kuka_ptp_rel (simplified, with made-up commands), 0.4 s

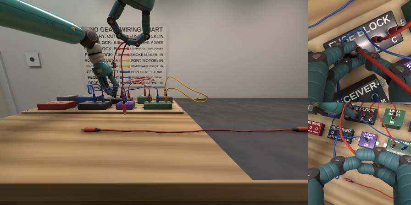R joints 145 47 -90 99 96 -61 162, 532 79 231, 46 34 -82, 32 -92 -20, 0, tips 0 -7 129, 12 3 130, -12 3 131. L joints 111 60 -79 70 -81 67 -84, 689 197 61, 28 -23 -93, -49 -87 6, 0, tips 0 5 143, 12 -12 147, -12 1 143. Torso joints 395. Base. Head 0 13. Camera 190 0 124, 98 0 -22, 0 -100 0

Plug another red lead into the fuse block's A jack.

; hold
